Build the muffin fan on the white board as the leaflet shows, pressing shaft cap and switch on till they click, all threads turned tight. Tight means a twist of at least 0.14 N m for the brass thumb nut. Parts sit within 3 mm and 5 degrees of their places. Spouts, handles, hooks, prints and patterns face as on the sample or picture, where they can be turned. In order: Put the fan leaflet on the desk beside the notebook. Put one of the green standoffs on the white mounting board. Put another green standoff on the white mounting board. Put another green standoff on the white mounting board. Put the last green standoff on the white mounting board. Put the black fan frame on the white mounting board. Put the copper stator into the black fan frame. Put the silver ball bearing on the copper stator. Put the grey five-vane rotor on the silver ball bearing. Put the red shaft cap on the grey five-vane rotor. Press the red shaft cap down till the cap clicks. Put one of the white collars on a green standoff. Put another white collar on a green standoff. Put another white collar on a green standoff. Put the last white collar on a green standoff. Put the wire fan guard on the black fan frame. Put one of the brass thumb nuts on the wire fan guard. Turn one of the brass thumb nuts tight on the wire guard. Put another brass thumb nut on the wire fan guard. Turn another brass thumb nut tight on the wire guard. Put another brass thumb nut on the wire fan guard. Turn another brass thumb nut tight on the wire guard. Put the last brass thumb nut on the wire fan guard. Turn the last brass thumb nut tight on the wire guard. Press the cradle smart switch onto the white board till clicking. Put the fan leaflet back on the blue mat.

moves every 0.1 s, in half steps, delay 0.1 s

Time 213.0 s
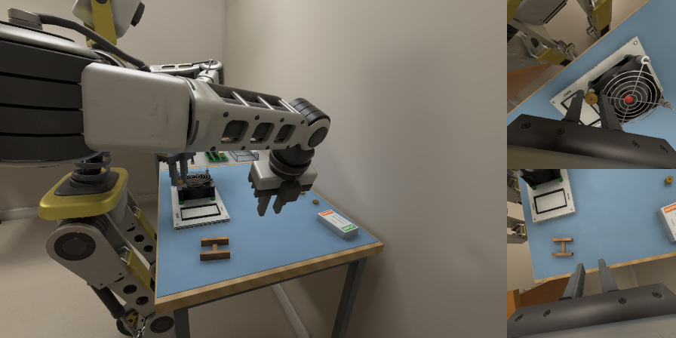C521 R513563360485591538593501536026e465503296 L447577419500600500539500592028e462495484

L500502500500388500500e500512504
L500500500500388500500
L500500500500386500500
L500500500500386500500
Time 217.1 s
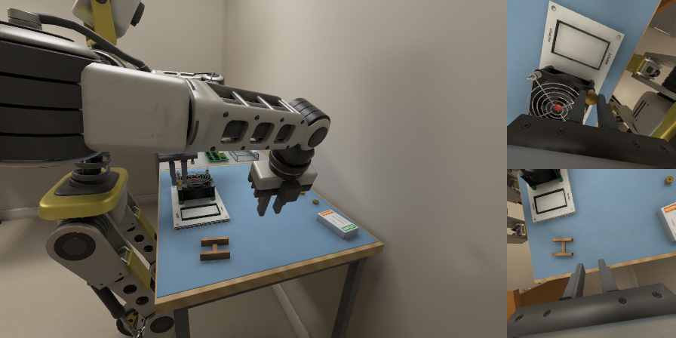C521 R513563360485591538593501536026e465503296 L447577419500600500404500472020e462503487

L500500500498614501500
L501500502498614501500
L501500502500614500500
L501500502500614500500
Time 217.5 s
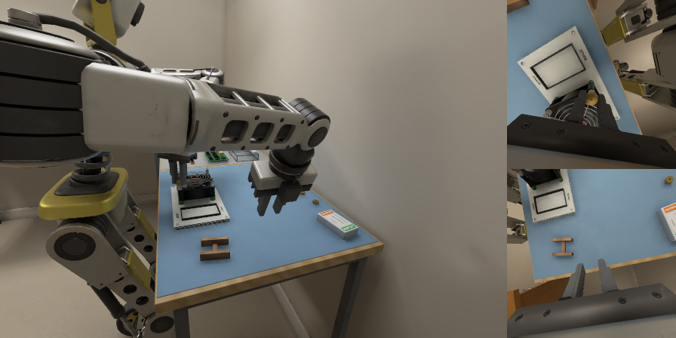C521 R513563360485591538593501536026e465503296 L447577419500600499409500543020e462500486

L501500502500614500500
L503500501500612500500e501478491
L503500501500612500500
L502500499499614498500
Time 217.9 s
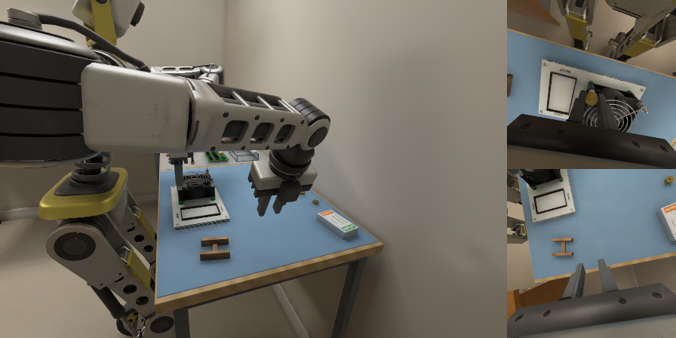C521 R513563360485591538593500536026e465503296 L447577419499600500480500598020e462496484

L502500499499614498500
L502500499500614500500
L502500499500614500500
L502500499500614500500
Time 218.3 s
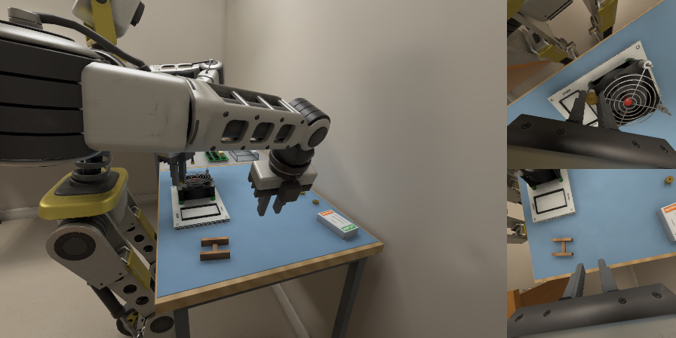C521 R513563360485591538593501536026e465503296 L447577419500600500551500586020e462494483

L502500499500614500500
L502500499498614501500
L502500499498606501500e499486496
L502500499498566501500
